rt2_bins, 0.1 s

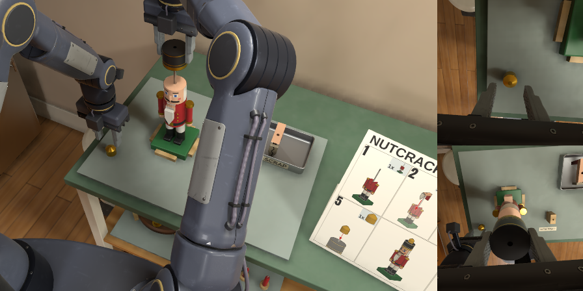R 559 -28 318, 0 0 -100, -14 -99 0, 54. L 478 122 74, 0 0 -100, -18 -98 0, 42. Base. Camera -113 -226 898, 61 7 -79, 21 -97 8

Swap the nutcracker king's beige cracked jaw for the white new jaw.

0 128 128 123 128 128 128 152 128 128 121 128 128 128 158 128 128 128
